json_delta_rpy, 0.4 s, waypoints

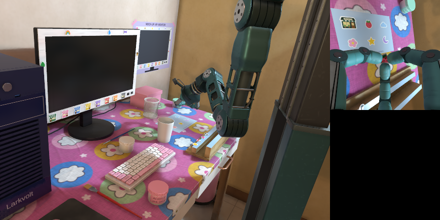R 264 -367 148, 18 -73 -65, -81 -49 32, 10, tips 0 -14 137, 12 7 137, -11 6 137. Base. Camera 188 798 548, 14 -92 -36, -98 -19 11

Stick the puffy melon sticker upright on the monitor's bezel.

{"arm": {"position": {"x": 68.6, "y": -9.9, "z": 29.8}, "rotation": {"roll": -18.8, "pitch": 9.4, "yaw": 19.9}, "grip": 0.00, "thumb": {"thumb_x": 0.0, "thumb_y": 3.2, "thumb_z": -1.7}, "index": {"index_x": -3.1, "index_y": -2.1, "index_z": -2.4}, "middle": {"middle_x": 2.7, "middle_y": -1.3, "middle_z": -2.0}}, "base": {"forward": -0.1, "left": 0.0, "turn_left": 0.0}}
